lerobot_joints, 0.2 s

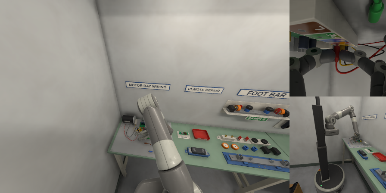R joints -16 61 -30 120 -31 -90 -44, 610 85 890, 53 64 -56, -77 64 1, 6, tips 0 -17 158, 30 95 176, 0 12 161, -30 95 176. Torso joints 857. Base. Camera 26 146 1741, 80 -10 -60, -12 -99 0
{"j1.pos": -15.9, "j2.pos": 61.4, "j3.pos": -29.8, "j4.pos": 120.0, "j5.pos": -30.6, "j6.pos": -90.1, "j7.pos": -44.3, "grip.pos": 4, "thumb_x.pos": 0.0, "thumb_y.pos": -16.7, "thumb_z.pos": 158.5, "index_x.pos": 30.3, "index_y.pos": 94.9, "index_z.pos": 176.4, "middle_x.pos": 0.0, "middle_y.pos": 12.4, "middle_z.pos": 161.5, "ring_x.pos": -30.3, "ring_y.pos": 94.7, "ring_z.pos": 176.5, "t1.pos": 856.7, "forward.pos": 0.0, "left.pos": 0.0, "turn_left.pos": 0.0}

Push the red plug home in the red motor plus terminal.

{"j1.pos": -16.1, "j2.pos": 60.8, "j3.pos": -30.0, "j4.pos": 120.3, "j5.pos": -30.9, "j6.pos": -90.0, "j7.pos": -44.2, "grip.pos": 9, "thumb_x.pos": 0.0, "thumb_y.pos": -22.2, "thumb_z.pos": 158.5, "index_x.pos": 30.3, "index_y.pos": 97.3, "index_z.pos": 174.9, "middle_x.pos": 0.0, "middle_y.pos": 17.9, "middle_z.pos": 161.4, "ring_x.pos": -30.3, "ring_y.pos": 97.2, "ring_z.pos": 175.0, "t1.pos": 856.8, "forward.pos": 0.1, "left.pos": 0.0, "turn_left.pos": 0.0}
